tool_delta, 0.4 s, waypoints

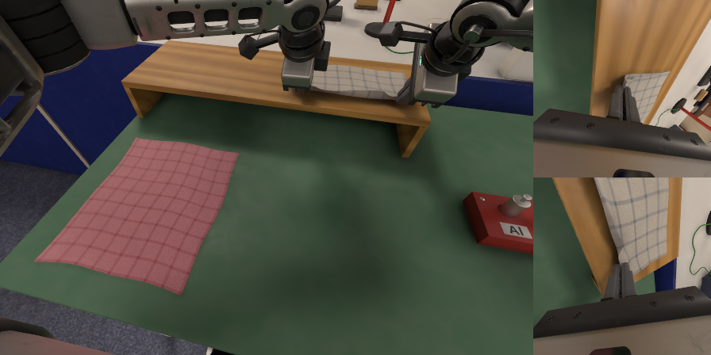R 268 267 424, 9 85 52, 18 -52 83, 2. L 75 268 467, 17 85 50, 19 -52 83, 2. Base. Head 11 51. Camera 390, 0 77 63, 100 0 0

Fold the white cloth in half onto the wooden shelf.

R500495485500500500528 L498494485500500500528 B500500500 E498500
